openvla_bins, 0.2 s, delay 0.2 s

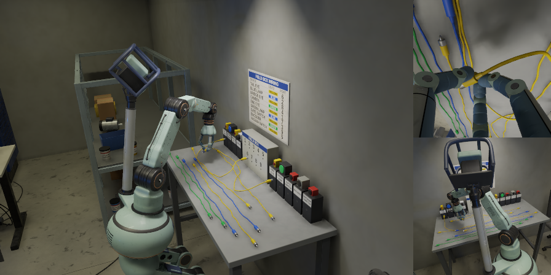R 8 71 2118, -3 99 16, 97 7 -21, 6, tips 0 -21 145, 0 2 144, -10 1 146. Base. Camera 937, -7 -93 -37

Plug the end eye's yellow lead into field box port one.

130 126 119 126 100 118 32 128 128 128 128 128 128 128 128 128 128 128 128
